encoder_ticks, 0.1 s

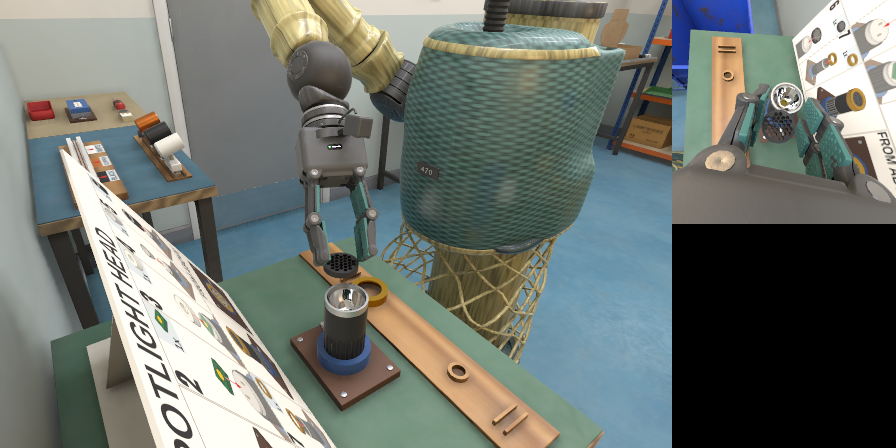R joints 136 17 57 117 97 20 37, 630 210 147, 31 62 -73, 90 -44 1, 43. Torso joints 457. Camera 904 517 420, -56 -66 -51, -77 63 3
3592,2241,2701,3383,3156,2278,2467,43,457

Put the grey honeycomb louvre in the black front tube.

3593,2232,2694,3379,3135,2261,2490,38,457
